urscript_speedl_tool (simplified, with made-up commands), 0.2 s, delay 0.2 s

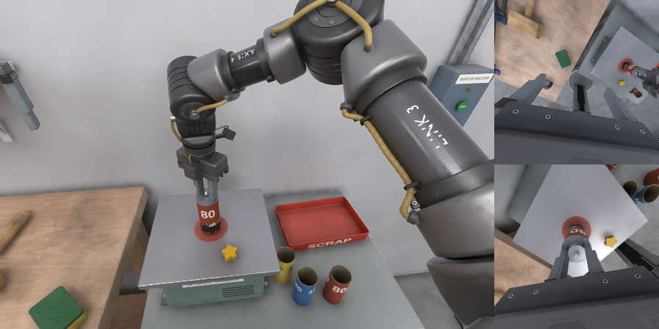R -100 420 435, 0 100 0, 86 0 -51, 30. L -389 173 315, 0 100 0, 93 0 37, 110. Base. Camera 755, 0 61 79, 100 0 0

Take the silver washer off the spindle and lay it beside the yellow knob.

right: speedl(in_tool([0.022, 0.053, -0.077, 0.00, 0.00, 0.00]), a=5)
right: rq_move(252)
left: speedl(in_tool([0.000, 0.000, 0.000, 0.00, 0.00, 0.00]), a=5)
left: rq_move(0)
set_base([0.000, 0.000, 0.00])
